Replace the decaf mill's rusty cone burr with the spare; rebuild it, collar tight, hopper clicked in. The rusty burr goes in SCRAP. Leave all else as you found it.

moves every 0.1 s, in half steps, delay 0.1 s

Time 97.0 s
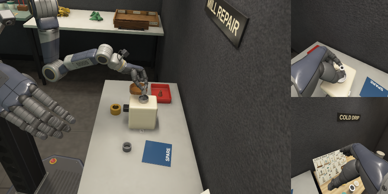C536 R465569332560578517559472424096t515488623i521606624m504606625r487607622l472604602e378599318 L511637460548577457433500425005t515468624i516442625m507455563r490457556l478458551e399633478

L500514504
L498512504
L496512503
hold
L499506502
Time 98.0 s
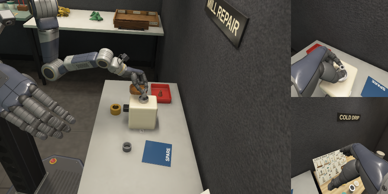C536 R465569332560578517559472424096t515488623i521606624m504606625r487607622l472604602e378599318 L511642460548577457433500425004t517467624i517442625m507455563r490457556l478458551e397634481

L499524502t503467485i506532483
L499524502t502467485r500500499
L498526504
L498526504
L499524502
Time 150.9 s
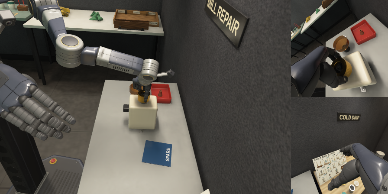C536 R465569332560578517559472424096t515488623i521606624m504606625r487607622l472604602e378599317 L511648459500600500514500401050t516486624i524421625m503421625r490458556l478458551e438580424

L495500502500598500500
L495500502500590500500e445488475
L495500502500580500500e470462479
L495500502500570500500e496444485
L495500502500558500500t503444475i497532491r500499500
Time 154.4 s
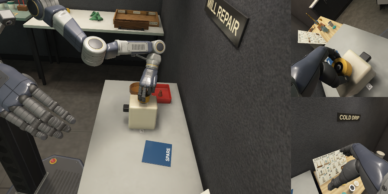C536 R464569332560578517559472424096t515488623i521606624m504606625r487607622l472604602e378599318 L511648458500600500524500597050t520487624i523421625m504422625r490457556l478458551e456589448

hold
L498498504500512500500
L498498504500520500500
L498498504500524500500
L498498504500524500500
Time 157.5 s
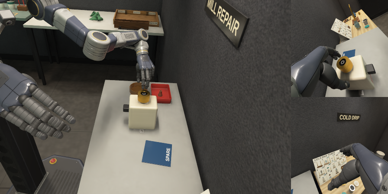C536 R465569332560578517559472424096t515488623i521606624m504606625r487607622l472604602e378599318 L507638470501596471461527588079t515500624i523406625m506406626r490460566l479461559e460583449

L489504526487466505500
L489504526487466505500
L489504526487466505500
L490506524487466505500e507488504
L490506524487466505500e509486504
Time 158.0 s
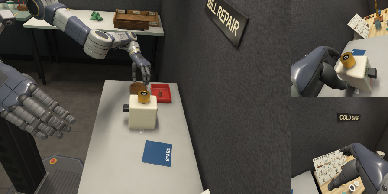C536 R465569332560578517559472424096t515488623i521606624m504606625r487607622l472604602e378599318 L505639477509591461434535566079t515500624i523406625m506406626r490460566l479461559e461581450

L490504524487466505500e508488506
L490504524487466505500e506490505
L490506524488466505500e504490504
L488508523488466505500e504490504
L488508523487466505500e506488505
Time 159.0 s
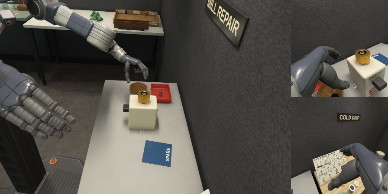C536 R465569332560578517559472424096t515488623i521606624m504606625r487607622l472604602e378599318 L501643487530582451407537506079t515500624i523406625m506406626r490460566l479461559e464576453

L489510522487466505500e508484511
L489510522487466505500
L489510522488466505500e496498494
L490510520488468505500e483518476
L490510520487468505500e479522470
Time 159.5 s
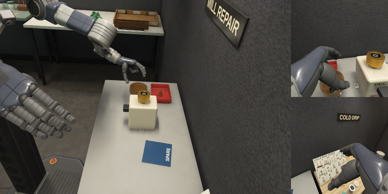C536 R465568332560578517559472424096t515488623i521606624m504606625r487607622l472604602e378599318 L499646493542578453410531471079t515500624i523406625m506406626r490460566l479461559e465573454

L490512520487466505500e477520469
L490512520487464505500e475516465
L488512519489468504500e474516467
L492506512493480501500e483510480
L497502505
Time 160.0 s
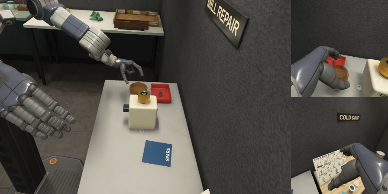C536 R465569332560578517559472424096t515488623i521606624m504606625r487607622l472604602e378599317 L497649498553574458422523442079t515500624i523406625m506406626r490460566l479461559e459578445

hold
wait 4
L499498502
hold
L499500502
hold
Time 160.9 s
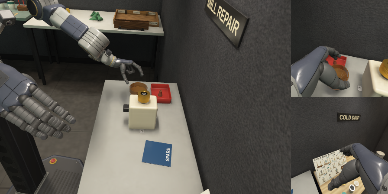C536 R465569332560578517559472424096t515488623i521606624m504606625r487607622l472604602e378599318 L497649498553574458423523441079t515500624i523406625m506406626r490460566l479461559e458578444

hold
L495506511494486504500e489502486
L491510518488472505500e477506471
L488512519487466505500e470508465
L488512519487464505500e469506467
L490512520487464505500e469504467
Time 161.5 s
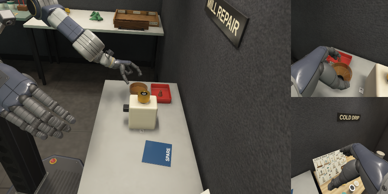C536 R465569332560578517559472424096t515488623i521606624m504606625r487607622l472604602e378599318 L496651501559572464435515425079t515500624i523406625m506406626r490460566l479461559e454580439

L493512519487466505500e470502470
L491512518489468504500e476498477
L492512516489472504500e483494480
L494508513492478503500e490494488
L496504509495484502500e493496492
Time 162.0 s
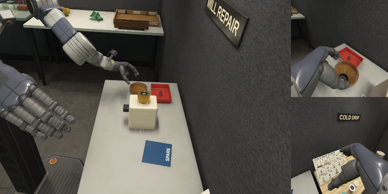C536 R465569332560578517559472424096t515488623i521606624m504606625r487607622l472604602e378599318 L494654506566571474460504408079t515500624i523406625m506406626r490460566l479461559e448580432

L497502505e496498496
Le498500499
hold
hold
Lt500501500i500498499m500500499
Lt500510499i500488496m500493498r500500504l500500501
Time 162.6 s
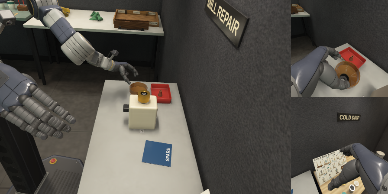C536 R465569332560578517559472424096t515488623i521606624m504606625r487607622l472604602e378599318 L494655507567571476465502406079t515500624i523406625m506406626r490460566l479461559e447580431

Lt499522494i499476490m499481493r498491529l501500515
Lt499529487i498471486m498476491r496456548l497480541
Lt500525484i498477486m498477489r495422535l492438538
Lm499482490r499421506l489417506
Lt500506493m499488492r502454490l491439484
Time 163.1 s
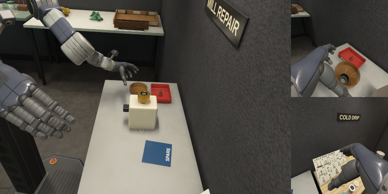C536 R465569332560578517559472424096t515488623i521606624m504606625r487607622l472604602e378599318 L494654507567571476465502407096t515535608i521372608m504376613r486387613l471402604e447580431

Lr502482491l499474481
Ll501493491
L504508502t500493506i500508507m500510508r500508507l504505505
L512520499497498501500t500490509i500506505m500505504r500505505l502502503e494512499
L518530495t500490507i500505503m500503501r500505504l501502502e482526496
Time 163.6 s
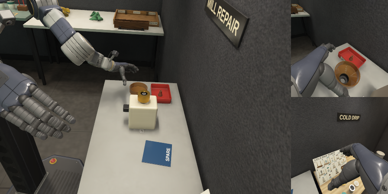C536 R465569332560578517559472424096t515488623i521606624m504606625r487607622l472604602e378599318 L495656507566571477465502406096t515533609i521375611m504375613r487375609l471381590e447580431

L523534494t500502499i500503502m500503502r500503502l501503502e481530497
L523536494500498500500t500501500i500503503m500504504r500505504e489524504
L523538494497498501500l500501501e496520507
L521536495t500497502i500504503m500504503e500518509
L518528495t500496502
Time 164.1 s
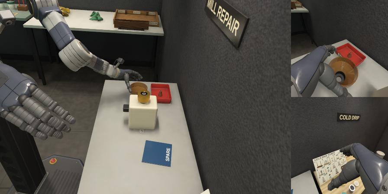C536 R465569332560578517559472424096t515488623i521606624m504606625r487607622l472604602e378599318 L501666504566571476466500406096t515528614i521380615m504379616r487380614l473386595e443587432

L513518497500498500500t500490505i500506503m500504501
Lt501470510i500516506m500510503
L499502502t500496502i500502501m500501501
Lt500509496i500494498m500496500
Lt500517493i500490496m500494498
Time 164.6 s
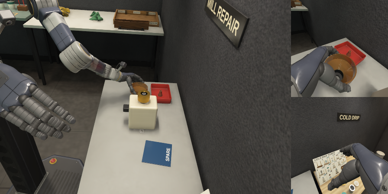C536 R465569332560578517559472424096t515488623i521606624m504606625r487607622l472604602e378599318 L504669504566571476467500406096t515513621i521389620m504386619r487381614l472385594e443589433

Lt500508496i500496498
Lt500502499
hold
hold
Lt500498501i500504503m500505503r500506504l500505504
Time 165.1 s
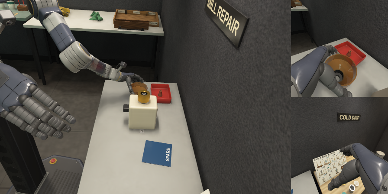C536 R465569332560578517559472424096t515488623i521606624m504606625r487607622l472604602e378599318 L504669504566571477467500406096t515524616i521382617m504381618r487381614l472385594e443589433

Lt500495503
Li500505503m500505503r500506503l500505504
Li500506503m500504503r500506503l500508505
Li500505503m500504503r500505503
Lt500499501i500504503m500504503r500504502
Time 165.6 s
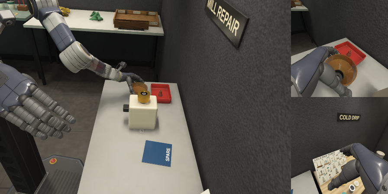C536 R465569332560578517559472424096t515488623i521606624m504606625r487607622l472604602e378599318 L504669504566571477467500406096t515519619i521390622m504389623r488390620l472397603e443589433

Lt500497502i500504503m500505503r500504502l500501501
Lt500495503i500506503m500506502r500505501
Lt500494503i500506502m500506501
Lt500494503i500499500m500505500r500505500l500503502
Lt500498501i500499500m500504500r500505500
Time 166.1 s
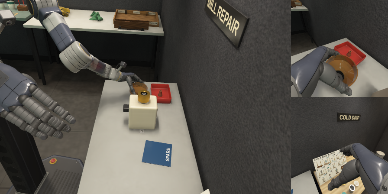C536 R465569332560578517559472424096t515488623i521606624m504606625r487607622l472604602e378599318 L504669504566571477467500406096t515517621i521395625m504396626r488396622l472398604e443589433

Lm500504500r500505500l500503502
Lt500485504i499509503r500502500
Lt500459506i499521505m500510501r500504501
Lt501437500i499532505m500516501r500508501
Lt501434497i499535504m500519500r500509501
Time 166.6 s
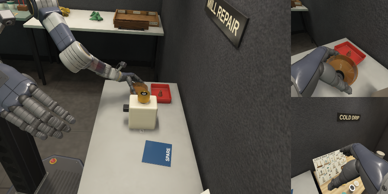C536 R464569332560578517559472424096t515488623i521606624m504606625r487607622l472604602e378599318 L504669504567571477467500406096t517512623i521395624m504397626r487400622l473403606e443589433

Li499536504r501510501
Lt499438496i499537504m501521500
hold
hold
Le496506500
Le469526491
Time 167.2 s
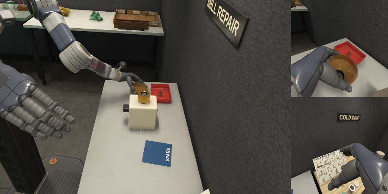C536 R465569332560578517559472424096t515488623i521606624m504606625r487607622l472604602e378599318 L504669504566571477467500406096t517510624i521395624m504397626r487399621l473403606e443589433

Lt497438496e442548487
Le431556491
Le430556497
Le434554503
Le436550508
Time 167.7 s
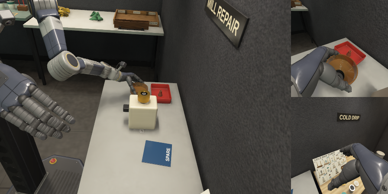C536 R464569332560578517559472424096t515488623i521606624m504606625r487607622l472604602e378599318 L504669504566571476467500406096t516510624i522395624m504397626r487399621l473403606e430599430

Le439546515
Lt497439496r501511501e444542519
Le447540521
Le450538524
L500498500e456532525
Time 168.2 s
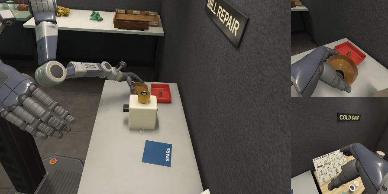C536 R465569332560578517559472424096t515488623i521606624m504606625r487607622l472604602e378599318 L504669504567571477467500406096t515510623i522395624m504397626r488399621l473403606e414611434

L500480500e471516513
L499456497500504500500
L500428491498508499500
L502410483498510499500t502440497r501512502
L502400483500512500500
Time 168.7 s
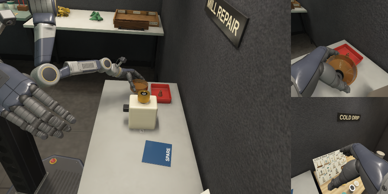C536 R465569332560578517559472424096t515488623i521606624m504606625r487607622l472604602e378599318 L504657502566571474463499407096t512511623i522395625m504397626r488399621l473403606e409612433

L503396481500514500500
L502396483500514500500
L503398481500514500500t503440497i498536504
L503400472500514500500
L504406460498514499500
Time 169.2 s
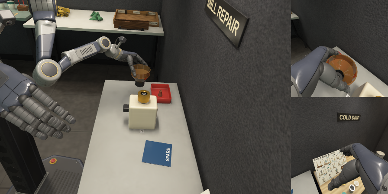C536 R465569332560578517559472424096t515488623i521606624m504606625r487607622l472604602e378599318 L505629496561571466452499412096t513511623i521395625m504397626r488399622l473403606e416604428

L508422439499516497500t503440497
L512442421501516498500
L512468408500516500500
L513486402498514499500
L513496406498514499500
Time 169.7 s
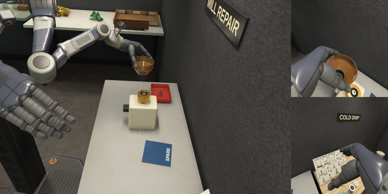C536 R465569332560578517559472424096t515488623i521606624m504606625r487607622l472604602e378599318 L508614475556571458440500420096t515511623i521395624m504397626r487399622l473403606e410595420

L511500419500512500500
L508512448500508500500
L503522477498504499500
L499516497498502499500
L498504504
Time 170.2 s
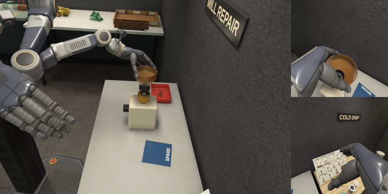C536 R465569332560578517559472424096t515488623i521606624m504606625r487607622l472604602e379599317 L511617459553571453434499425096t515511623i521395624m504397626r487399622l473403606e404594419

L496500503
hold
L496500503t502441497
L498508504
L498516504502500501500
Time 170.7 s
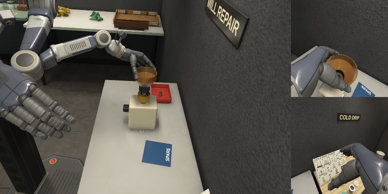C536 R465569332560578517559472424096t515488623i521606624m504606625r487607622l472604602e378599318 L511617459553571453434499425096t515511623i521395624m504397626r487399622l473403606e403595419

L498516504
L498514504
L499512502
L497510501
L496506503
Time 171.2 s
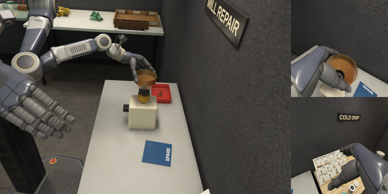C536 R465569332560578517559472424096t515488623i521606624m504606625r487607622l472604602e378599317 L511621459553571454434500425096t516510623i521395624m504397626r487399622l473403606e402597420

hold
Lt500442498i499537504m500522500
hold
L499502502
L499510502e500500500
L498520504e496504503
L499530502e495510506
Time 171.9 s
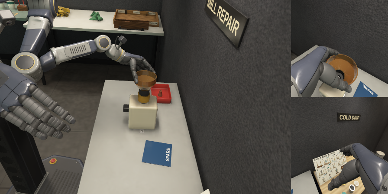C536 R464569332560578517559472424096t515488623i521606624m504606625r487607622l472604602e379599318 L510622459553571454434500425096t517511623i522395625m504397626r488399622l473403606e402597420

L499538502e494514508
L500544500t499436495i497535504m499518500r499508501e494514508
L502548501e495512506
L503548499e496508504
Lt496437494r501507500e499504502
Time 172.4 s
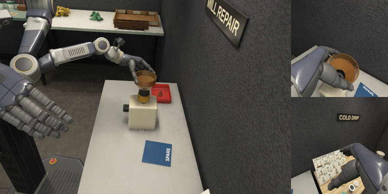C536 R463568332560578517559471424096t515488623i521606624m504606625r487607622l472604602e379599318 L510623460555569454434502425096t525509624i525394624m507397625r487403622l473403606e400600422

hold
hold
L507528499i495537505r501501500
L507512499r501499500
L507498499t494438494r501502500
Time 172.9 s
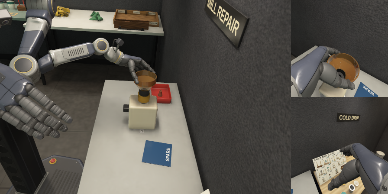C536 R463568332560578517559471424096t515488623i521606624m504606625r487607622l472604602e379599317 L509624460555570454434503425096t527508624i525393624m507396625r487403622l473403606e400600422

L506488501r501508501
L505490503
L503492504
Lt503437494i499536505l500498499
hold
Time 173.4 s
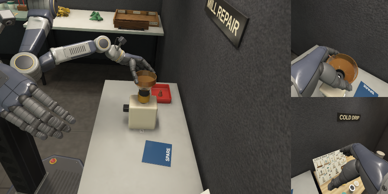C536 R465568332560578517559472424096t515488623i521606624m504606625r487607622l472604602e379599317 L510622459553572454434500425096t519509624i522393624m504396625r484401622l472403606e401597420

Lt503452500i499527505m500515501r503506501
L503496504t501484503i499509503m500505501r501502500l500499500
L503500504t500501500i500499500m500499500r500499500
Lt500501500i500498499m500498500r500498500l500498499
Lt500501500i500497498m500496499r500496500
Lt500501500i500496497m500495498r500496500l500497499
Lt499509495i500487490m500489493r501487495l499485490
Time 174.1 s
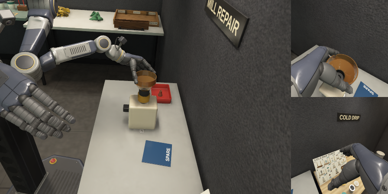C536 R465568332560578517559472424096t515488623i521606624m504606625r487607622l472604602e379599317 L510622459553571454434500425096t519514623i522392623m504393625r484399622l472402605e402597420

Lt502514491i499482486m500489493r501484492
Lt499511492i499489490r503488494l501489492
Lt498504497i500499499r502494496
L496496504i500505504l500496496
L488480510t496499500i500504504r501499499l499496496
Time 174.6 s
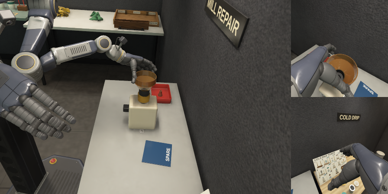C536 R465569332560578517559472424096t515488623i521606624m504606625r487607622l472604602e379599317 L511623459552571454434500425096t518528615i521377612m504381617r487382615l473389597e402597420

L480460517t498499500i500502502
L472436526t499499500
L465422534l499496497
L462418537
L463422533e531462486
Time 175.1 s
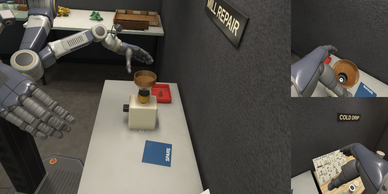C536 R465569332560578517559472424096t515488623i521606624m504606625r487607622l472604602e379599317 L505610464553571454434500425096t515525615i521381616m504381617r488381614l473387596e404593418

L472440526e528468489
L482460518e521476493
L490480511
hold
hold
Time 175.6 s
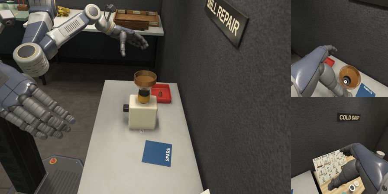C536 R465569332560578517559472424096t515488623i521606624m504606625r487607622l472604602e378599318 L499596470553571454434500425096t515525615i521381616m504381617r488381614l472384593e410586416

hold
hold
hold
hold
hold
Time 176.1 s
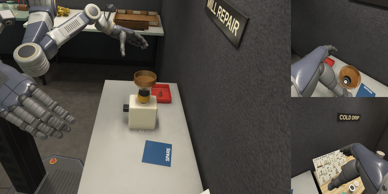C536 R465569332560578517559472424096t515488623i521606624m504606625r487607622l472604602e378599318 L499596470553571454434500425096t515525615i521381616m504381617r488381614l472384593e410586416

hold
hold
hold
hold
hold
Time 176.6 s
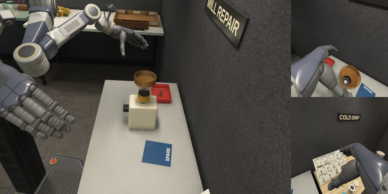C536 R465569332560578517559472424096t515488623i521606624m504606625r487607622l472604602e378599318 L499596470552571454434500425096t515525615i521381616m504381617r488381614l472384593e410586416

done
